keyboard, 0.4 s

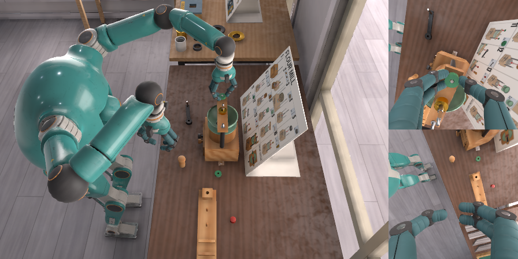R -142 875 627, 0 100 0, 95 0 -33, 19, tips 0 -19 129, 12 17 131, -12 17 130. L 80 980 944, 0 100 -2, 96 1 27, 18, tips 0 18 145, 12 -16 146, -12 -18 146. Base. Camera 1221, -3 79 62, 100 3 0

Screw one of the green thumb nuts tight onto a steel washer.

L> s1 e48 l1 x15 thumb 0 1 0
